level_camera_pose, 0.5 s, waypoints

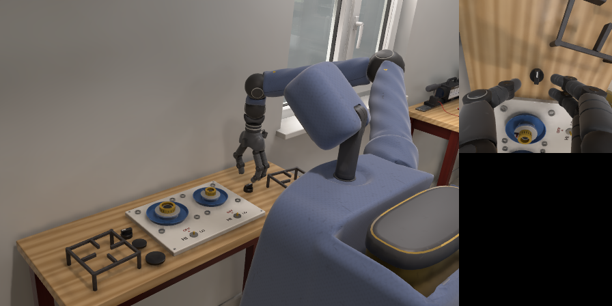R 123 813 1616, -1 100 0, 70 0 -72, 55, tips 0 -39 177, 15 38 178, -15 38 178. Base. Camera 871, 2 41 91, 100 -6 0
R531703654499600500570500428055t500500500i500500500m500500500 B500500500

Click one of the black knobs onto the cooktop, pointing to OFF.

R531704654500600501570501428055
